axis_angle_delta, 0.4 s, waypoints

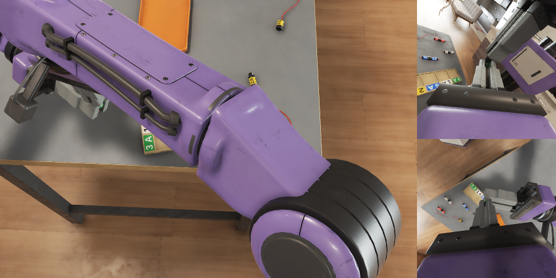R 510 -42 192, 6 -1 -100, 43 90 2, 4. L 511 -34 154, -72 -69 -13, -67 62 42, 11. Camera 200 -170 769, 36 -4 -93, -11 -99 0

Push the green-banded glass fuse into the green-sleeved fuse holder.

right position: 0.2 -0.1 0.3; rotation: 0.10 0.99 0.01 1.0; gripper: 1.9
left position: 0.2 -0.1 0.5; rotation: -0.73 0.46 0.51 0.9; gripper: 0.0
